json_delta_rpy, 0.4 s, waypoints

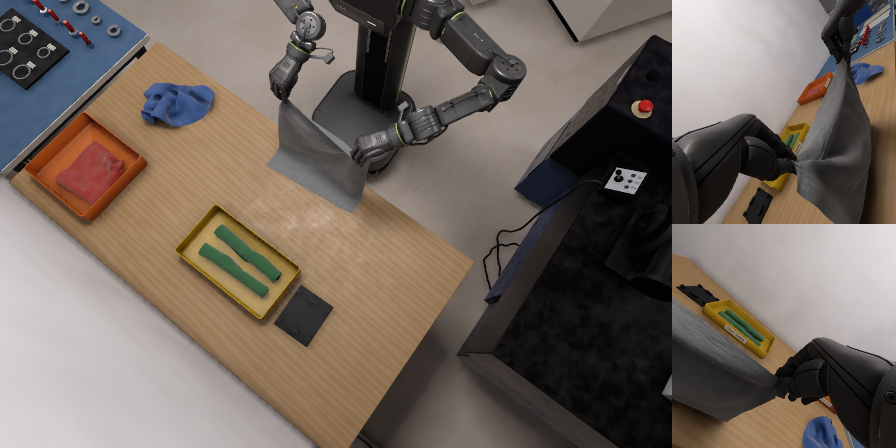R 530 11 1071, 27 -3 -96, 96 -12 27, 0, tips 14 40 104, 20 45 106, 4 38 105, -10 39 102, -23 40 92. L 565 274 1070, 26 -26 -93, -66 66 -36, 0, tips 11 -34 105, 18 -41 105, 4 -42 107, -10 -38 102, -23 -40 92. Base. Camera 1013 501 2095, -24 -16 -96, -55 84 0

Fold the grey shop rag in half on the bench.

{"right": {"position": {"x": -54.8, "y": 5.6, "z": -39.9}, "rotation": {"roll": 0.1, "pitch": 2.6, "yaw": 0.0}, "thumb": {"thumb_x": 4.9, "thumb_y": 35.0, "thumb_z": -24.0}, "index": {"index_x": -5.0, "index_y": -26.0, "index_z": -13.9}, "middle": {"middle_x": 1.3, "middle_y": -10.4, "middle_z": -6.9}, "ring": {"ring_x": 0.0, "ring_y": 0.3, "ring_z": 0.0}, "little": {"little_x": -0.1, "little_y": -0.1, "little_z": 0.0}}, "left": {"position": {"x": -42.5, "y": 3.4, "z": -40.0}, "rotation": {"roll": 3.2, "pitch": 3.2, "yaw": 0.2}, "thumb": {"thumb_x": 7.2, "thumb_y": -37.5, "thumb_z": -23.6}, "index": {"index_x": -3.4, "index_y": 22.3, "index_z": -12.1}, "middle": {"middle_x": 0.7, "middle_y": 13.7, "middle_z": -7.7}, "ring": {"ring_x": -0.4, "ring_y": -0.8, "ring_z": -0.1}, "little": {"little_x": 0.0, "little_y": -0.4, "little_z": 0.0}}, "base": {"forward": -0.1, "left": 0.1, "turn_left": 0.0}}
